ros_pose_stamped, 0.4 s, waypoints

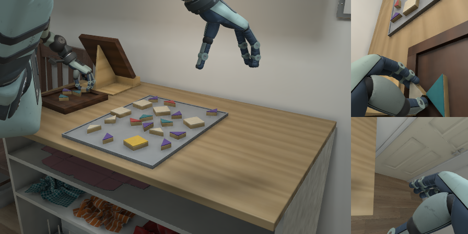R 480 -250 337, 0 0 -100, 100 0 0, 81, tips 13 -10 103, 18 89 104, 3 90 105, -11 90 102. L 260 618 41, -2 -3 -100, -94 33 1, 23, tips 12 -21 105, 20 -55 106, 5 -59 106, -8 -34 51. Base. Camera 196 -854 499, 28 88 -38, 96 -30 0
right_pose: {position: {x: 0.4805, y: -0.2499, z: 0.3370}, orientation: {x: -0.707, y: -0.707, z: 0.001, w: 0.001}}
right_gripper: {position: 0.0806}
right_thumb: {thumb_x: 0.0125, thumb_y: -0.0103, thumb_z: 0.1033}
right_index: {index_x: 0.0178, index_y: 0.0890, index_z: 0.1043}
right_middle: {middle_x: 0.0033, middle_y: 0.0896, middle_z: 0.1053}
right_ring: {ring_x: -0.0106, ring_y: 0.0899, ring_z: 0.1022}
left_pose: {position: {x: 0.2597, y: 0.6178, z: 0.0408}, orientation: {x: 0.579, y: -0.815, z: 0.005, w: 0.016}}
left_gripper: {position: 0.0231}
left_thumb: {thumb_x: 0.0125, thumb_y: -0.0213, thumb_z: 0.1047}
left_index: {index_x: 0.0198, index_y: -0.0549, index_z: 0.1058}
left_middle: {middle_x: 0.0053, middle_y: -0.0590, middle_z: 0.1060}
left_ring: {ring_x: -0.0082, ring_y: -0.0339, ring_z: 0.0515}
base: {forward: 0.0000, left: 0.0000, turn_left: 0.000}

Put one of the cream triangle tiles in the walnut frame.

right_pose: {position: {x: 0.4805, y: -0.2496, z: 0.3371}, orientation: {x: -0.707, y: -0.707, z: 0.000, w: 0.001}}
left_pose: {position: {x: 0.2617, y: 0.6181, z: 0.0390}, orientation: {x: 0.579, y: -0.815, z: 0.006, w: 0.016}}
left_gripper: {position: 0.0251}
left_thumb: {thumb_x: 0.0125, thumb_y: -0.0200, thumb_z: 0.1047}
left_index: {index_x: 0.0198, index_y: -0.0558, index_z: 0.1058}
left_middle: {middle_x: 0.0053, middle_y: -0.0599, middle_z: 0.1057}
left_ring: {ring_x: -0.0083, ring_y: -0.0338, ring_z: 0.0521}
base: {forward: -0.0002, left: 0.0001, turn_left: 0.000}
